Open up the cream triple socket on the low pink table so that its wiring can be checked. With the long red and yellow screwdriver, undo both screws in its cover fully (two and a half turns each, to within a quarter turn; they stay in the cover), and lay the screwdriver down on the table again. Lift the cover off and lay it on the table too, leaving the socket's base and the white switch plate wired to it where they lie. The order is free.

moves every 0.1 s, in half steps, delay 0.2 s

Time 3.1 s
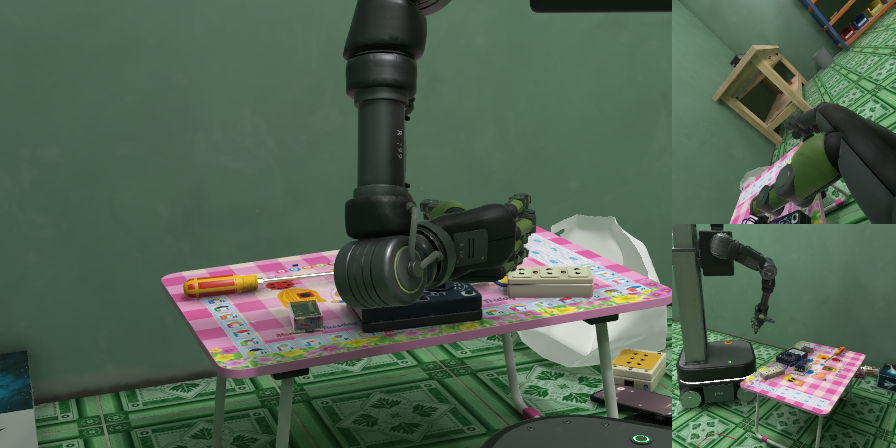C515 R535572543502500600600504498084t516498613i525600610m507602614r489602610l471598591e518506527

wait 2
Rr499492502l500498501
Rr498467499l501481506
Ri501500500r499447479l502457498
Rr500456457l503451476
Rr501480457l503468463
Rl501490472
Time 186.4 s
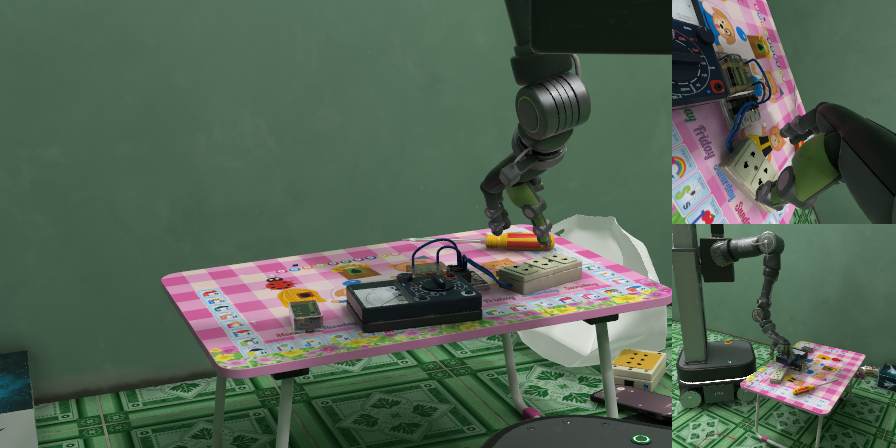C515 R556596601529594519445500583063t516510613i525588613m507590614r488547564l474544558e545478571

R501552498
R500544500
R498532499
R498522499
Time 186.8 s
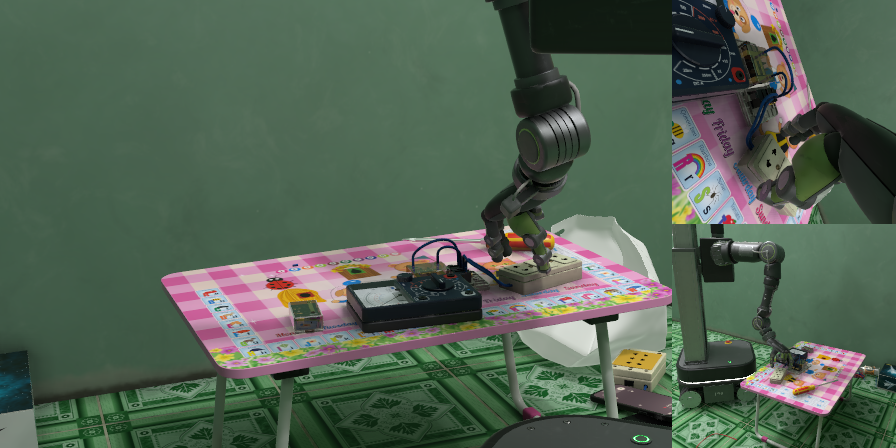C515 R556606601529594519445500583063t516510613i525589613m507590614r488547564l474544558e545488572

R500510497
R500502500
hold
hold
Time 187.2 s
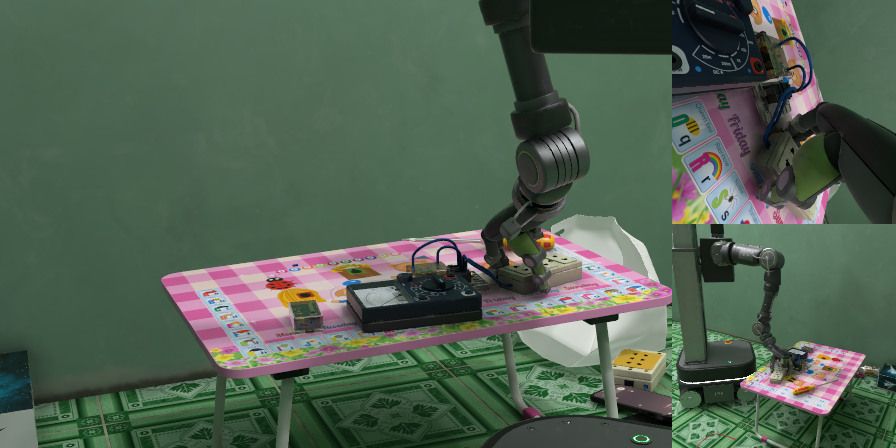C515 R556610601529594519445500583063t516510613i525589613m507590614r488547564l474544558e545492572

Rt500501500m500499500
Rt501511499i500496500m500494500r500500499
Rt500502500i500499500m500497500r500499500
Rt500508499i500497500m500496500
Rt501519497i500492501m499491499r500500498l500500498
Rt502527494i500487501m499487499r500500497
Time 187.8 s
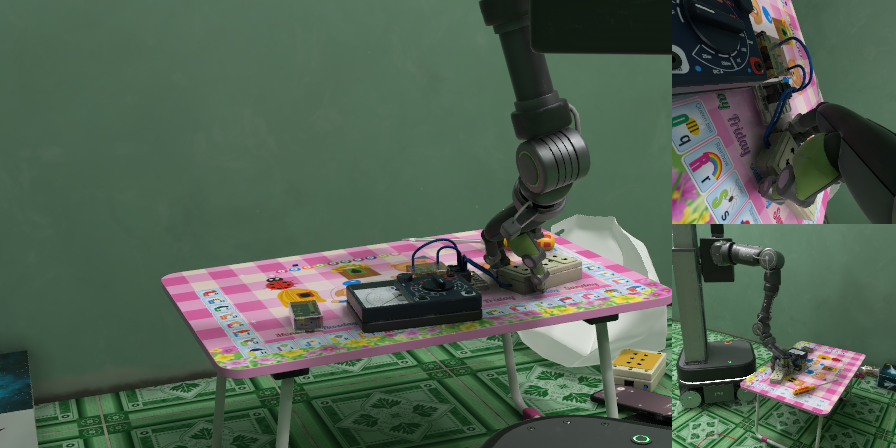C515 R556610601529594519445500583055t517516613i525586613m507586614r488546563l474544558e545492572

Rt500493501i500502500m500503500r500500501l500500501
Rt500491501i500502500r500500502
Rt500491500i500503499m500506500
Rt500496500i500501500m500502500
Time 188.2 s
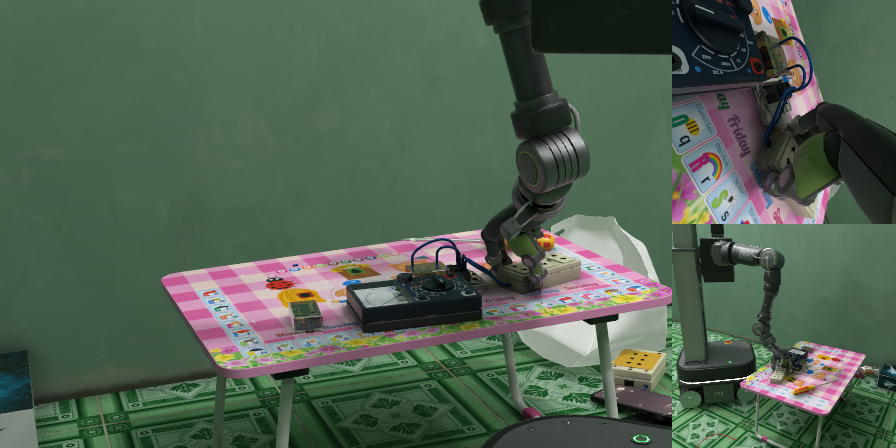C515 R556610601529594519445500583050t516518613i525585613m507583614r488546563l474544557e545491572

Rt500500499
Rt500502500
Rt500504500i500496500m500497500
Rt500509500i500490501m500491500
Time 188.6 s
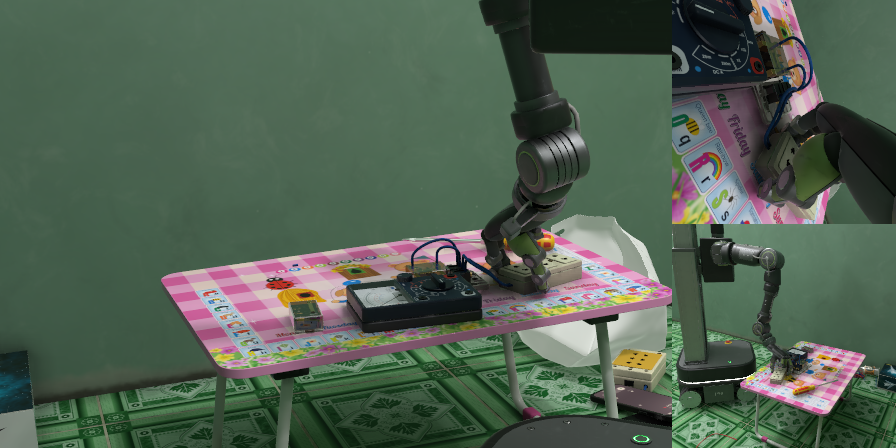C515 R556610601529594519445500583057t516513613i525586613m507587614r488546564l474544558e545492572

Rt500512500i500490500m500488500
Rt500505500i500498500m500493500
Rt502516497i499497500m500497499r500500499l500500499
Rt504533491i499492500m500492498r500500497l500500498
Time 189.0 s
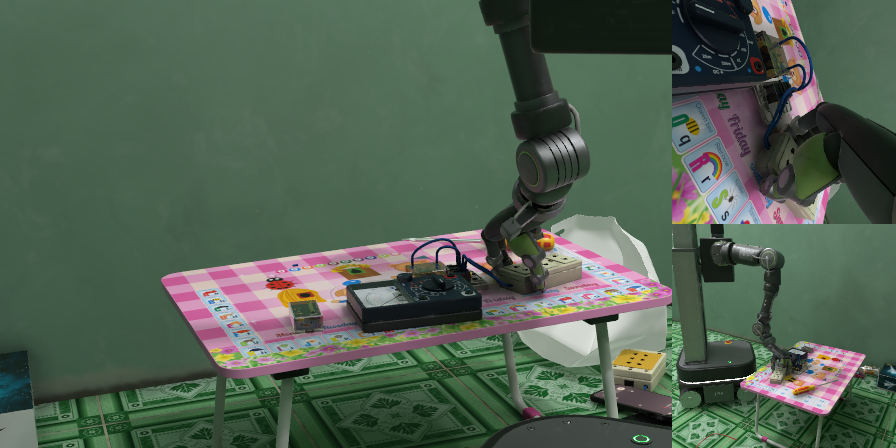C515 R556610601529594519445500583047t515516614i526580614m507579614r488546564l474544558e545491572

Rt506542484i499486499m499487496
Rt505540485i499485499m499486496l501500498
Rt506542483i499481498m499481495r500500498l501500498
Rt506541484m500480495r500500498
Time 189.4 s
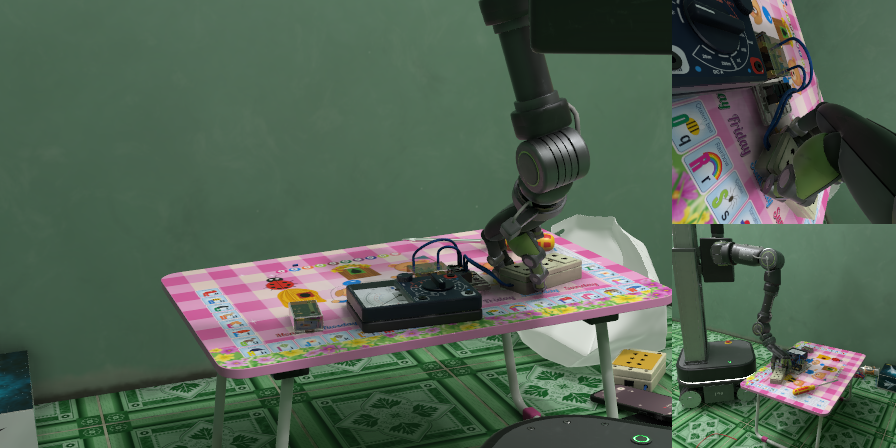C515 R556610601529594519445500583044t515519613i525579614m506580614r488546561l474544556e545492572

Rr500500498l500500498
hold
Rr500500498l500500498
hold
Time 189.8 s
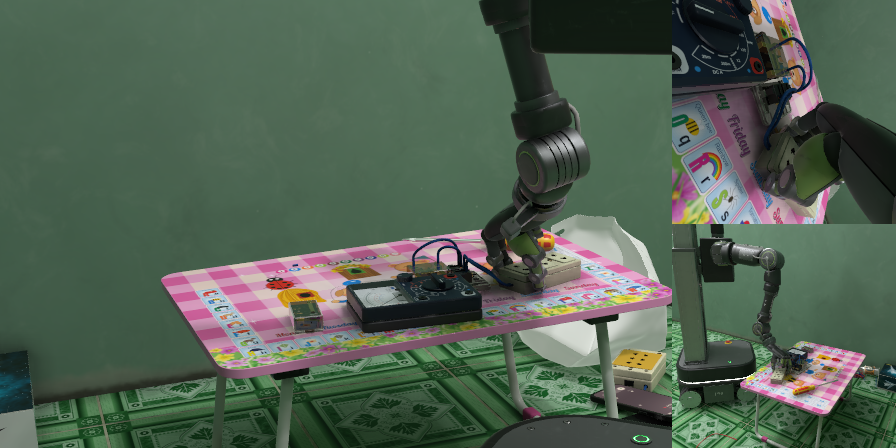C515 R556610601528594519445500583044t515519613i526579614m507579614r488546559l475544554e545492572

hold
R500500497500506500500t507541483r500501498l500500499
R500500497500514500500
R501500496500524500500
R501500496500530500500
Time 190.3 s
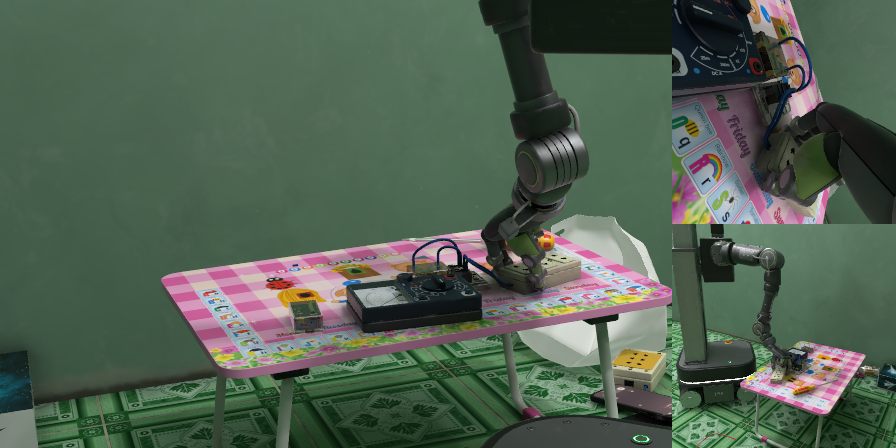C515 R556610601529594518449500586044t515519613i526579614m507579614r488547556l475544552e545491571

R499500494500534500500
R498500496500534500500
R498500496498534499500t508541483r499501499l500501499
R498500496498534499500
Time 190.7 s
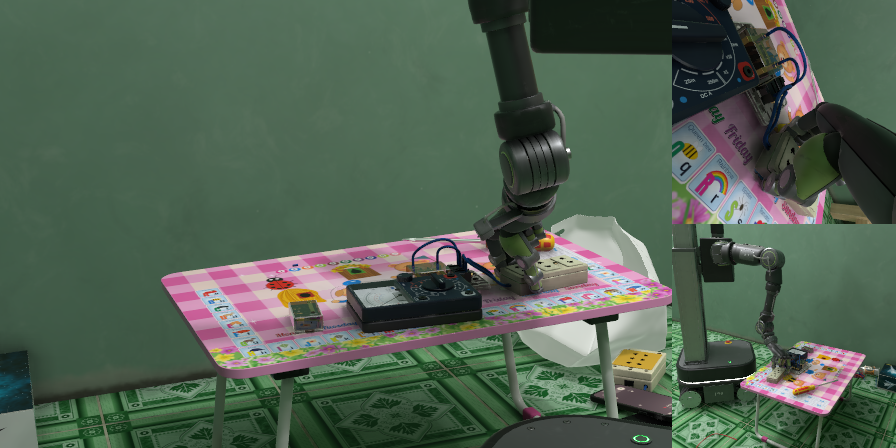C515 R556610600532594511469499595044t515519613i526579614m507580614r488547556l475544552e543491571

R499500494500534500500
R501500496501534498500
R499500494501534498500
R496500495500534500500
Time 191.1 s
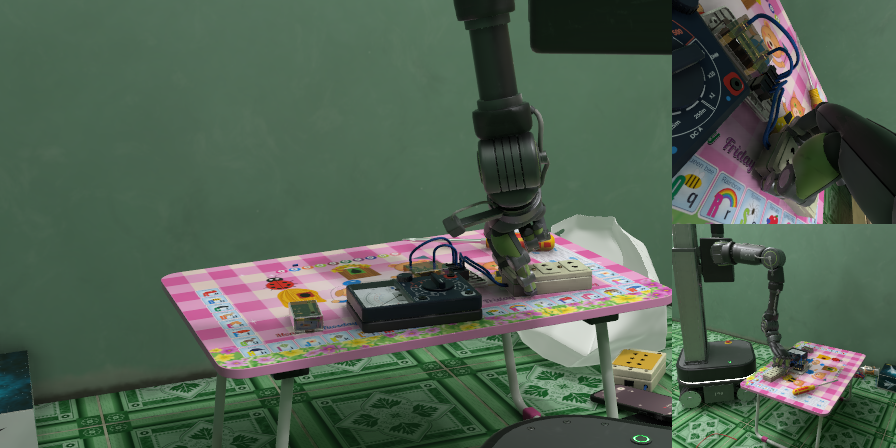C515 R556610599534594503492500600044t516519613i526579614m507579614r487548555l474545551e541490569

R498500496500528500500
R498500496500520500500
R500500497500510500500
R500500500500504500500
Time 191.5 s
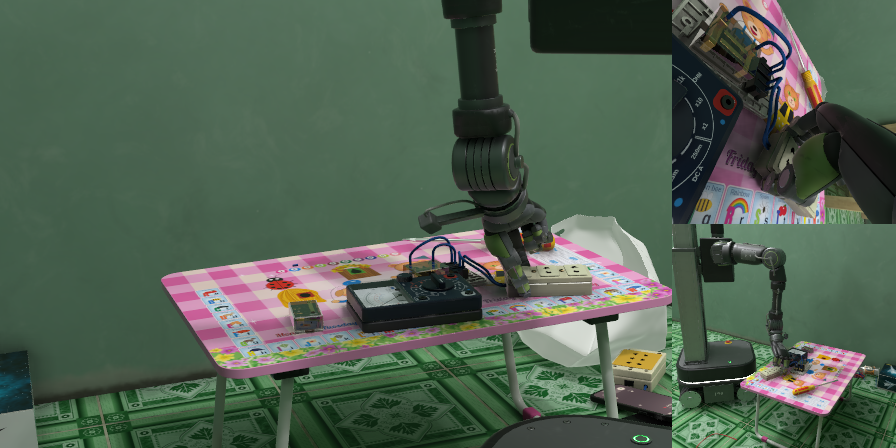C515 R555610598534594496512500599044t516519613i526579614m507579614r487548555l474545551e540490569

R500500500
hold
hold
R502498501502500507500
R503498500502500514500t508541483m498480495
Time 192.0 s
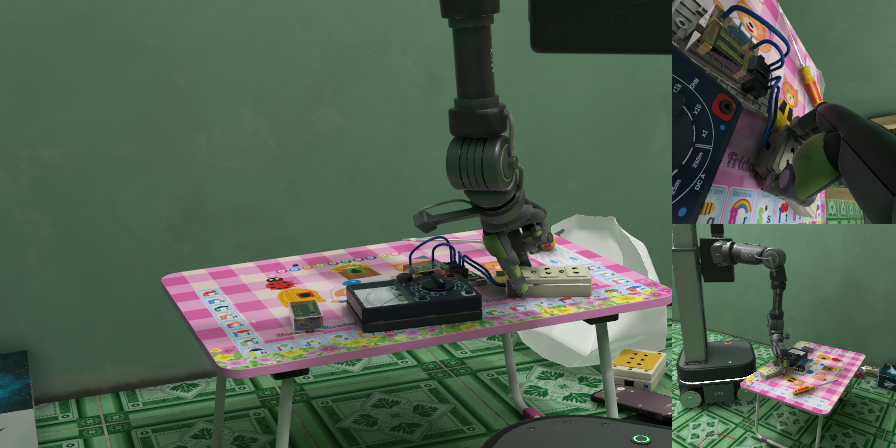C515 R555610598534594495514500599044t516519613i526579614m507579614r487548555l474545551e540490569

R503496500502500521500
R503496500504500525500
R503496500504500525500
R503496500504500525500
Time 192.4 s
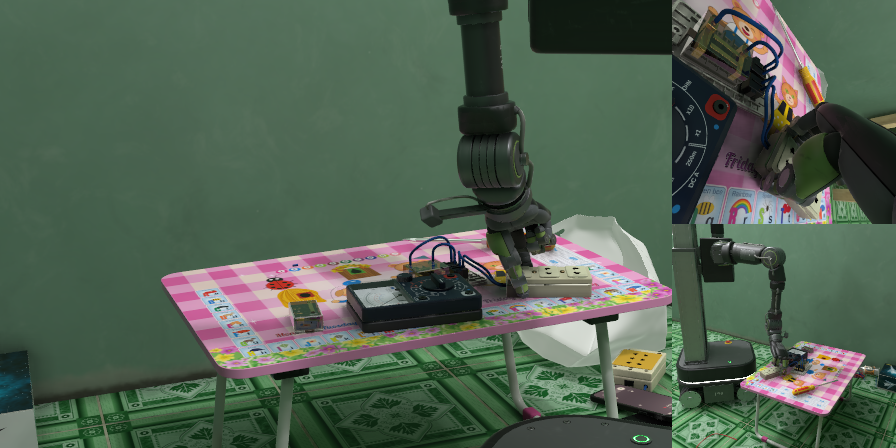C515 R555610598524597496514500599044t517519613i526579614m506579614r487548555l474545551e544488571

R503496500505500524500
R503498500503500522500
R501498498503500520500
R501498498502500517500
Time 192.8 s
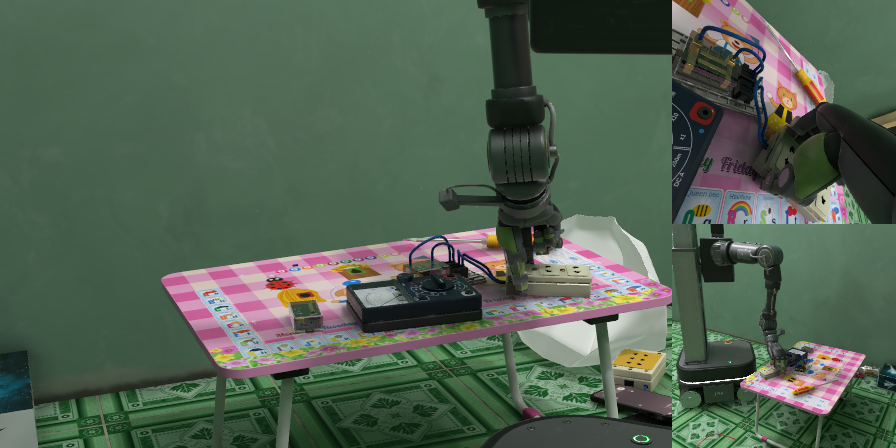C515 R556609598508600499514500599044t517519613i526579614m506579614r487548555l474545551e552488575

hold
hold
R500500500
hold
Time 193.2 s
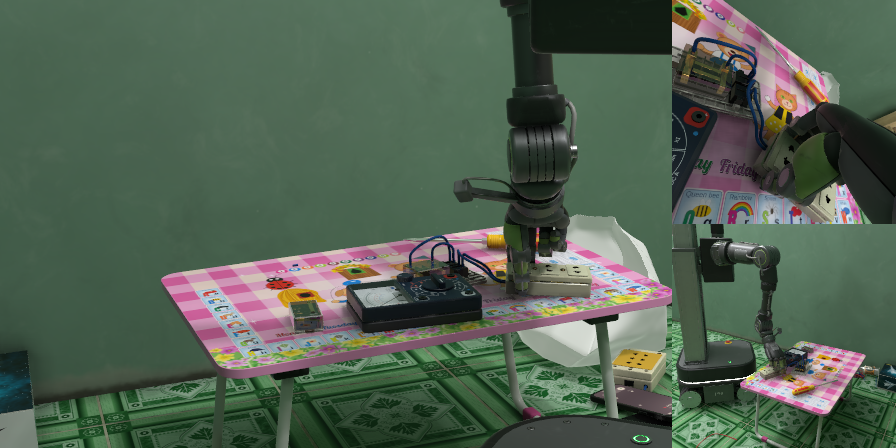C515 R556609598499600500513500599044t517519613i526579614m505579614r487548555l474545551e556488576

hold
Rt502522495i499490500m500490499
Rt499500500i500499500m500499500
Rt500499500i500501500m500501500
Rt501499500m500502500
Rt501500500i500503500m500502500
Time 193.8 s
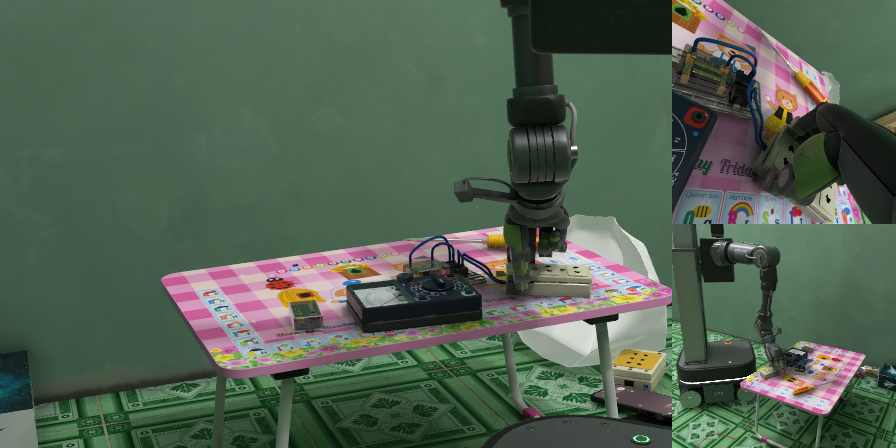C515 R556609598499600500513500599047t517516614i526580614m505579614r487548555l474545551e556488576

Rt500499500i500503500m500503500
Rt500492499i500509499m500508500r500499503l500500502
Ri500509498m501509500l500499503
Rt499495500i500506499m501506500r500499506l500499505
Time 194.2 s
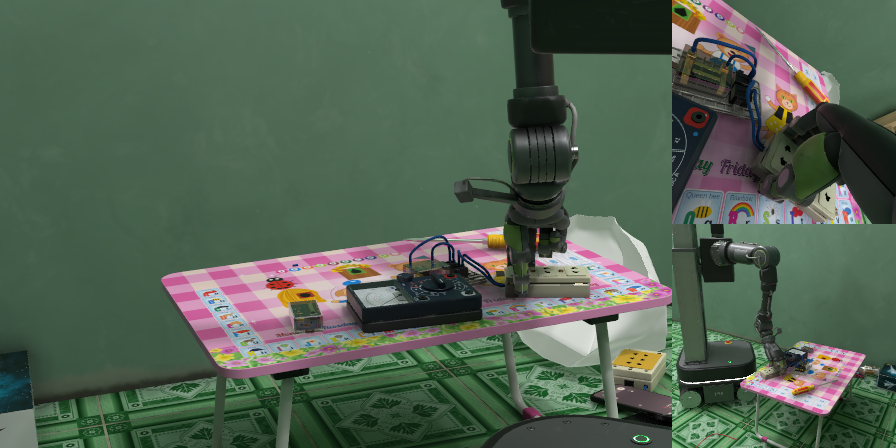C515 R556610598499600500514500599052t517515614i526583614m505583614r487548555l474545551e556488576

Rt499499500i500502500r500500504
Rr500500503l500500503
Rt500501500r500500502
Rr500499503l500500502
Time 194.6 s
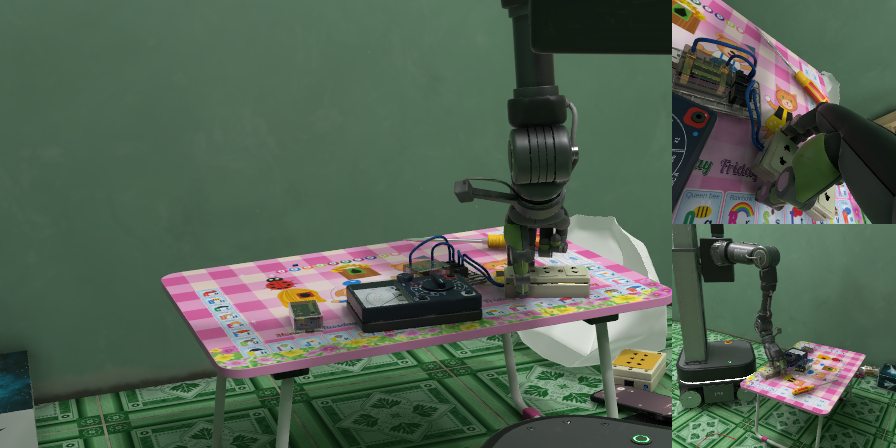C515 R556610598498600500514500599064t516509613i526589613m506590614r488547561l474544556e556488576

hold
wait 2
R504496498
R510494497
R515494496
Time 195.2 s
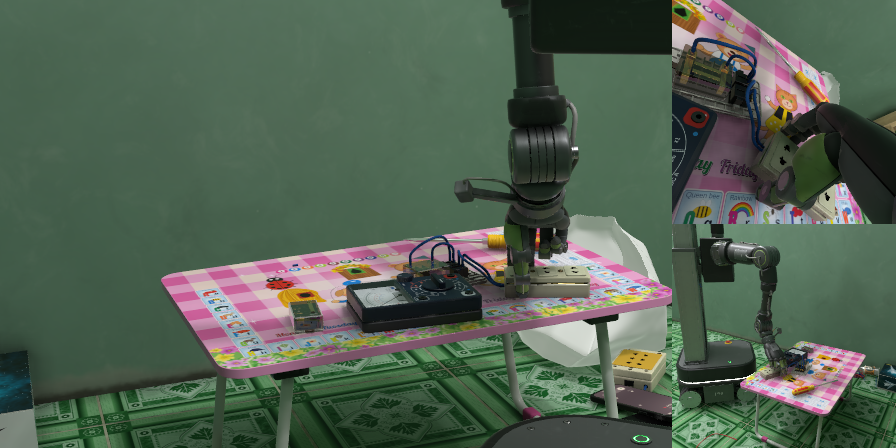C515 R556609598498600500514500599064t516510613i526589613m506590614r488546564l474544558e556488576

R520492497
R522492497500500497500
R520492497
R517492498
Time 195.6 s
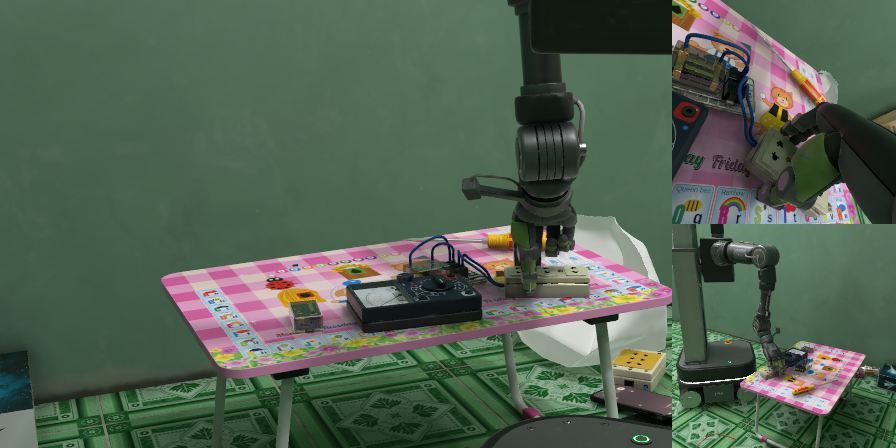C515 R559608597499600500514500599064t516510613i526589613m506590614r488546564l474544558e558487577

R512494497
R507496498
hold
R500498500
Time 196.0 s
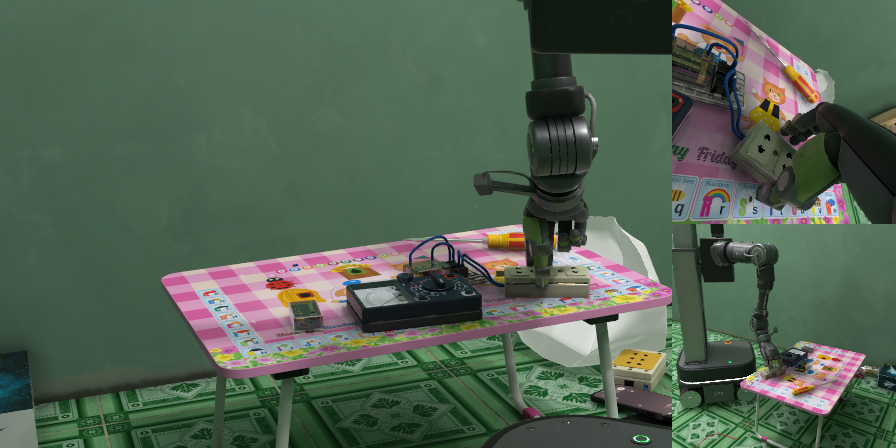C515 R562607597500600500514500599064t516510613i526589613m506590614r488546564l474544558e560486577

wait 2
Rt500507500i500496500m500494500
Rt500511500i500491501m500489500
Rt500506500m500495500
Rt500504500i500494501m500495500
Rt500498500i499500500m501500500
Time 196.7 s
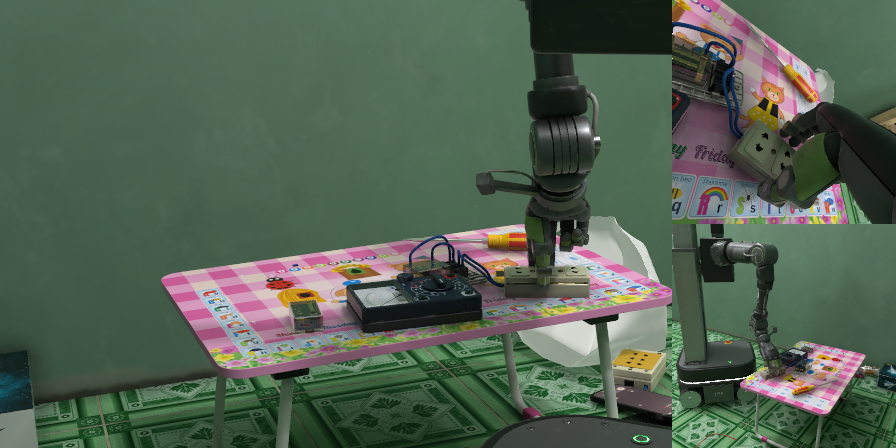C515 R562607597500600500514500599050t516517613i526584613m506583614r488546564l474544558e560486577

Rt500499500i500503500
Rt500506500i500501500m500498500r500500499l500500499
Rt501513498i500497500m500493499r500500497l500500498
Rt501516497i500494500m499492499
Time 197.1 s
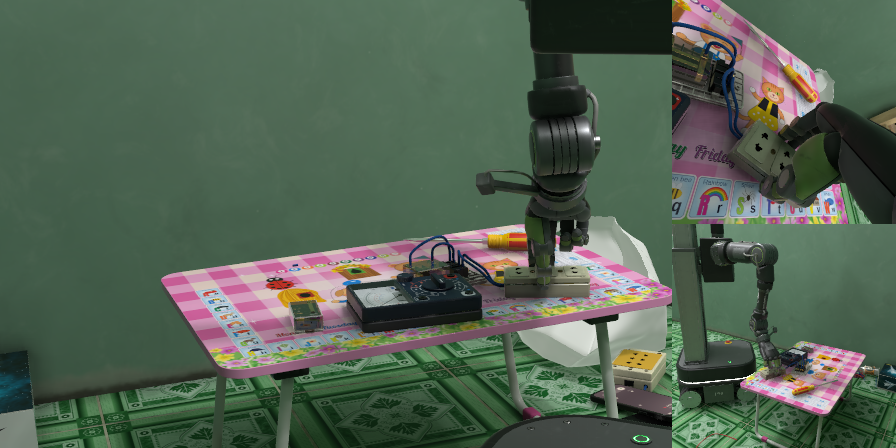C515 R562607597500600500514500599050t516516613i525582614m507582614r488546564l474544558e560486577

Rm500491498l501500498
Ri499494501m500491499r500500498l501500498
Rr500500498
Rr500500498l500500498
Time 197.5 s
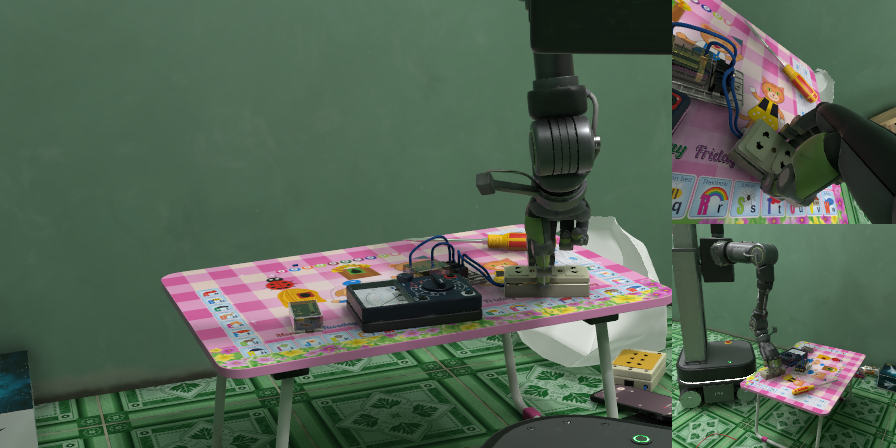C515 R562607597500600500514500599045t517519613i526581614m507581614r488546561l474544556e560486577

Ri500495500r500500498l500500498
hold
Rt501515498r500500498l500500498
hold
hold
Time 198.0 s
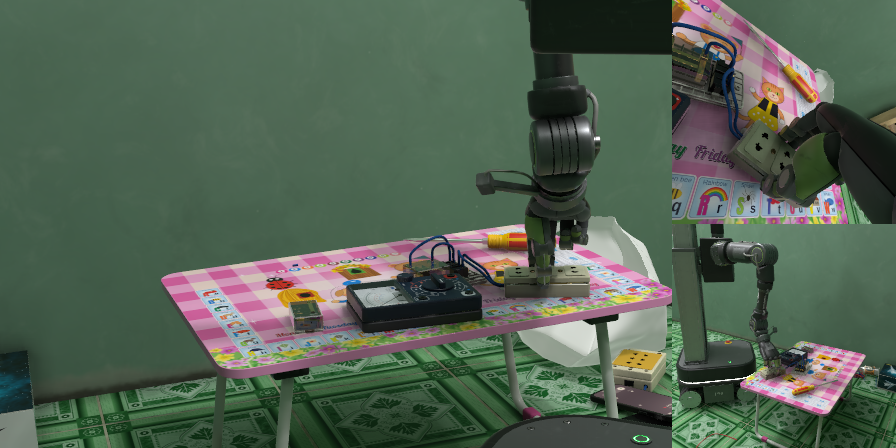C515 R562607597500600500514500599045t516518613i525580614m507580614r488546558l475544553e560486577

Rt501514498i500498500m500494499r500501498l500501499
Rt501512498
Rt501511498i500499500m499495499
Rt501510498m499496499r500501499
R501500498t501510499
Rt501512498m500494499
Rt501515498i500497500m500493499r500501500
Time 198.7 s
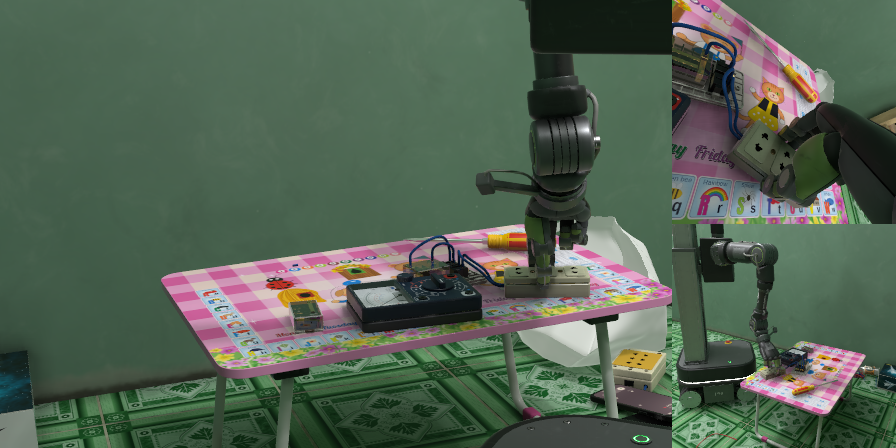C515 R562607597499600500514500599046t516518613i526580614m507580614r488547555l474545551e560486577

Rt501516497
hold
Rt501515498
R500496500t501514498
R500494500
R500492500t501513498
R498488499m500494499
R500482497t501512498i499498500
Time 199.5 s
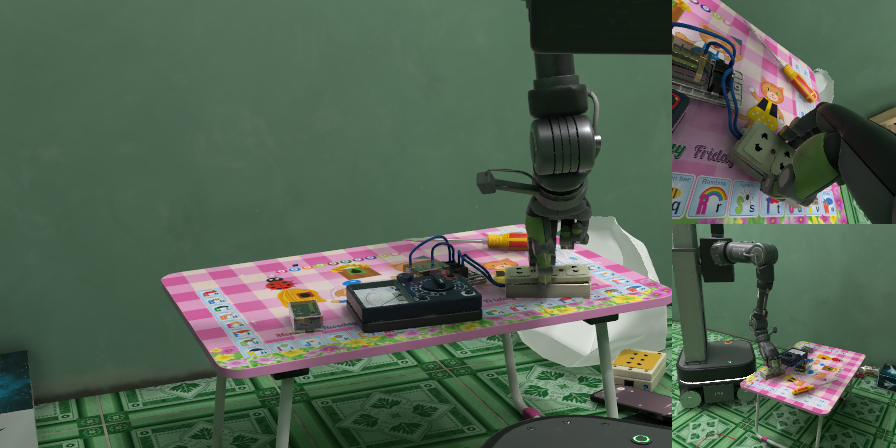C515 R562607597500600500514500599046t516518613i526580614m507580614r488548555l474545551e560485577

R501478498
R500474500t501511498
R500472500i500498500
R500480500t502513498
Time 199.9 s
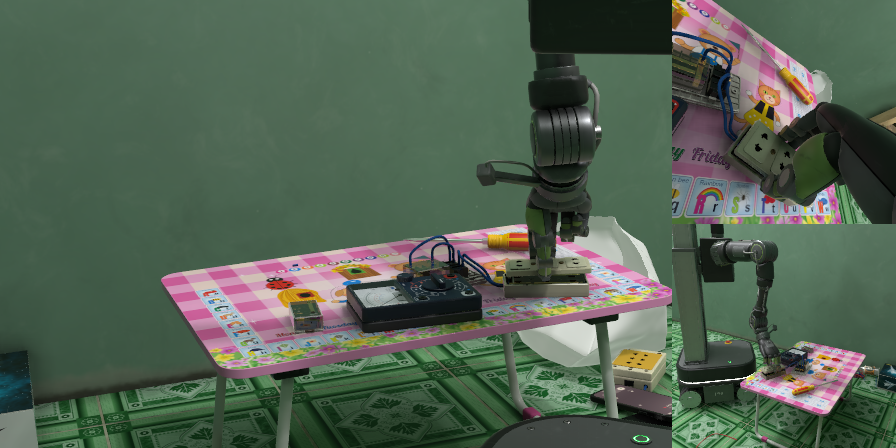C515 R563603597500600500514500599046t516518613i525580614m507580614r488548555l474545551e560481577

Rt502514498i500497500
Rt502515497m500493499
hold
R498498499
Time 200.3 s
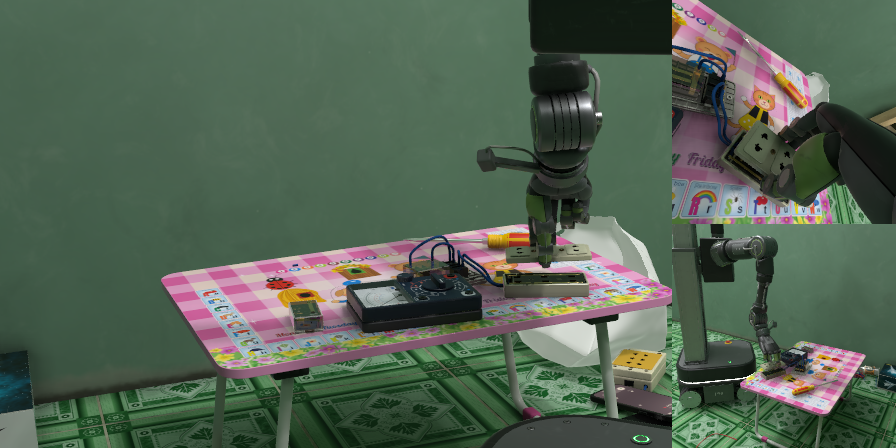C515 R563600597500600500514500599046t516518613i525580614m507580614r488548555l474545551e560479576

R501498506t501514498
R502496517
R508496533
R511494548
R515498556t501513498m500494499e518500503
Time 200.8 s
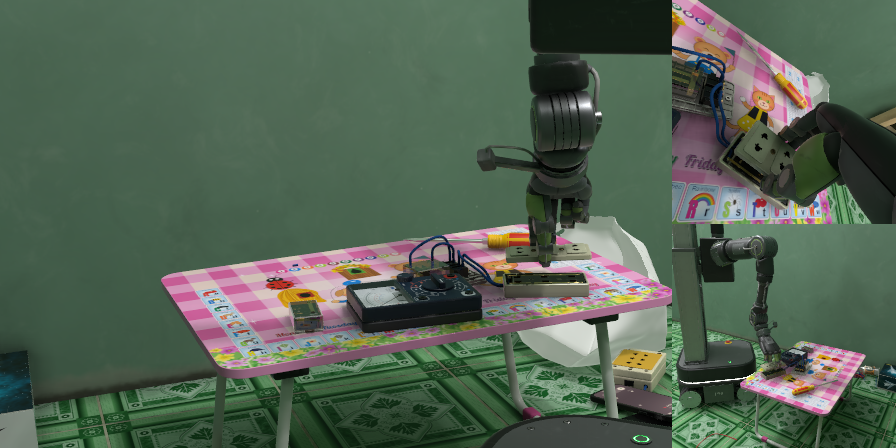C515 R563600599500600500514500599046t516518613i525580614m507580614r488548555l474545551e560478576

R515502561e519506504
R516508559e516514505
R514514558t501512498i500498500e514524505
R511520546e509528504
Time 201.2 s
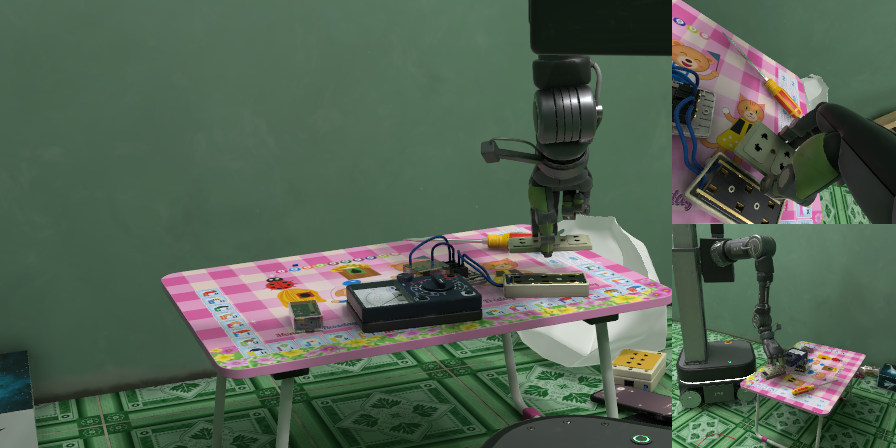C515 R566600611499600500514500599046t516518613i525580614m507580614r488548555l474545551e564479577

R509528532e509536504
R504530515e503534502
R501526506e503528502
R500516500
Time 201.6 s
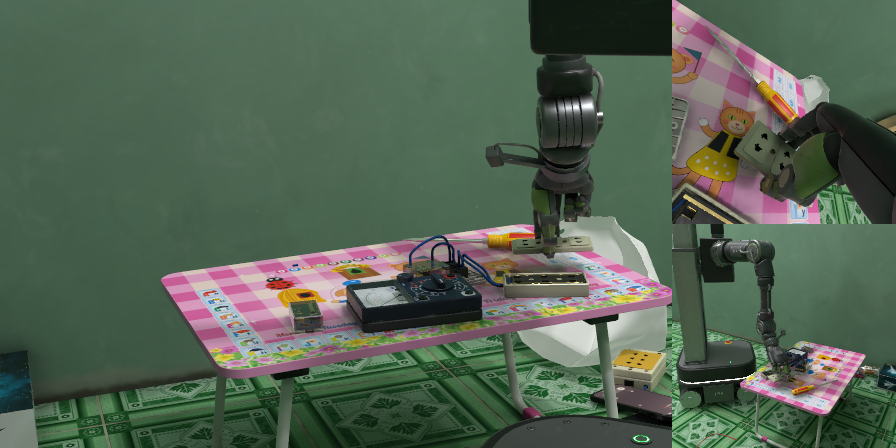C515 R568605619500600500514500599046t516518613i525580614m507580614r488548555l474545551e565486578

hold
hold
hold
hold
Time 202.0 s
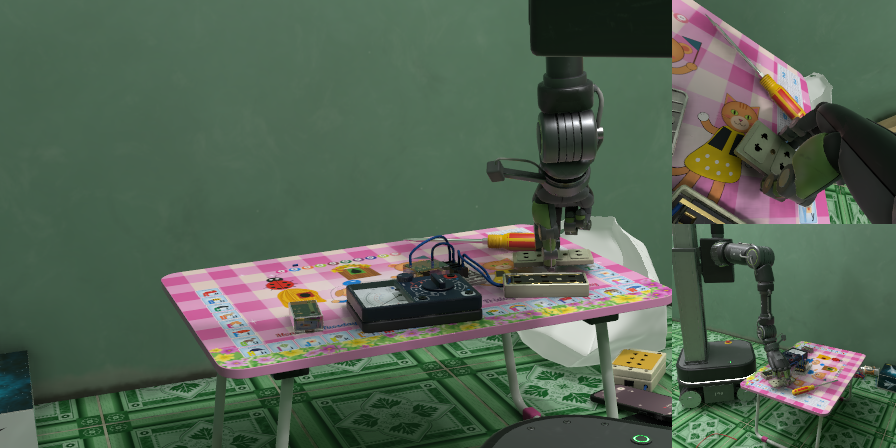C515 R568609619500600500514500599046t516518613i525580614m507580614r488548555l474545551e565488578

hold
R498498499t502513498
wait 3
R498500499t501514498i500497500
R500504500
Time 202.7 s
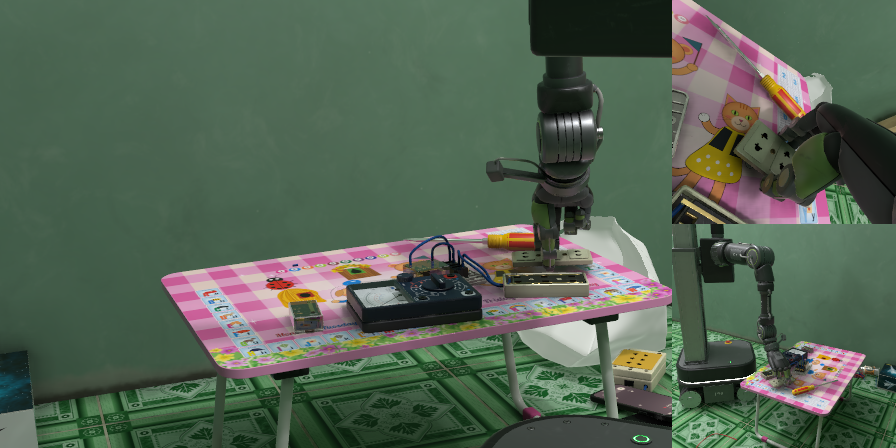C515 R568609619500600500514500599046t517518613i525580614m507580614r488548555l474545551e565488578

R500506500
R500508500t501513498
R498508499
R498508499
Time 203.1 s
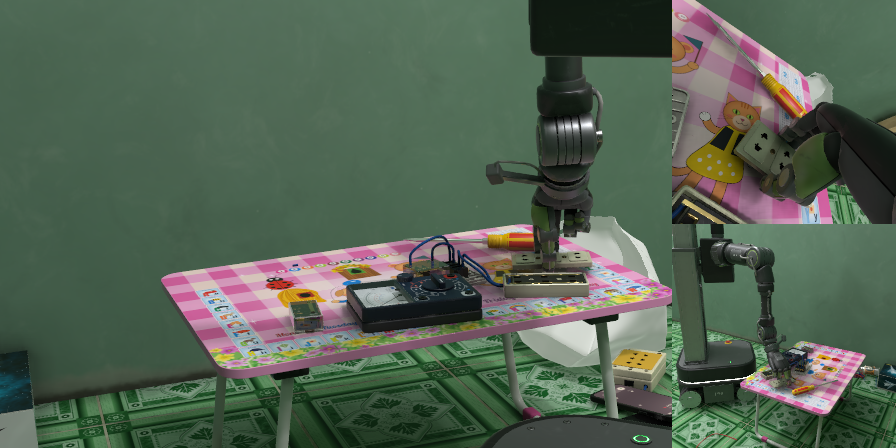C515 R568610619500600500514500599046t517518613i526580614m507580614r488548555l474545551e565489578

R500508500t501512498i500498500
R500498500m499495499
Rt501512498
hold
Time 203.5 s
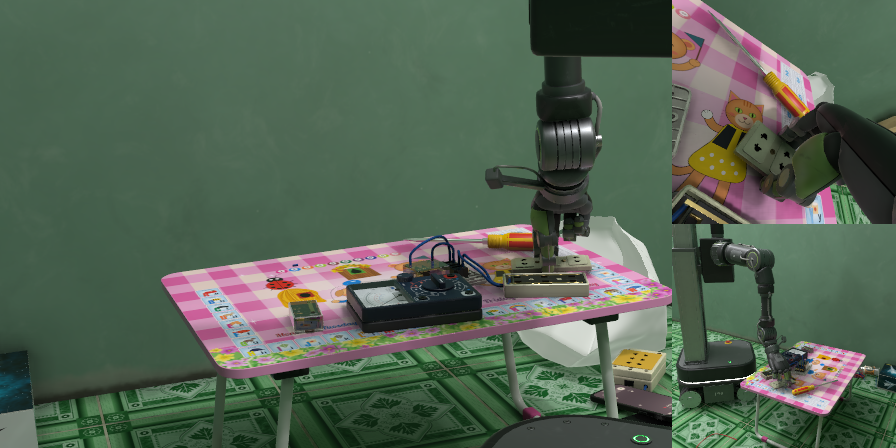C515 R568611620499600500514500599046t516518613i526580614m507580614r488548555l474545551e565490578

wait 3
R501498498t501514498
Rt501515497i500497500m500494499
hold
hold
Rt500507499i500499500m500497500
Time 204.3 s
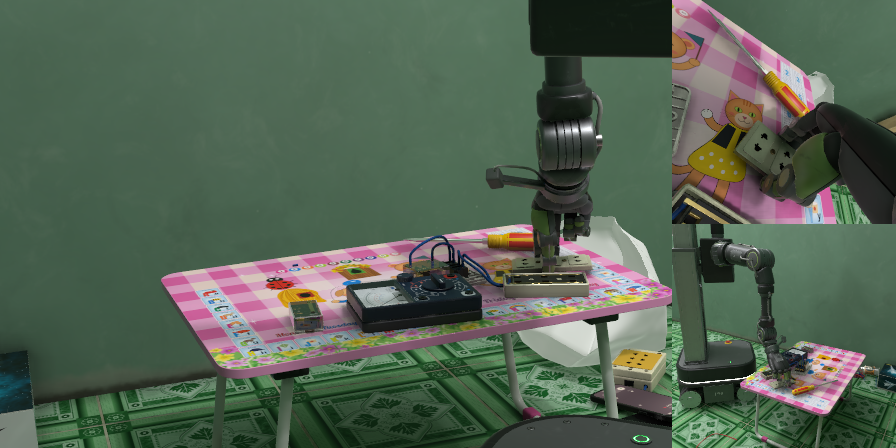C515 R568611619500600500514500599046t516518613i526580614m506580614r488548555l474545551e565490578

Rt500499500i500501500m500499500
Rm500501500
Rt500499500i500502500m500502500
Rt500499500i500503500m500503500
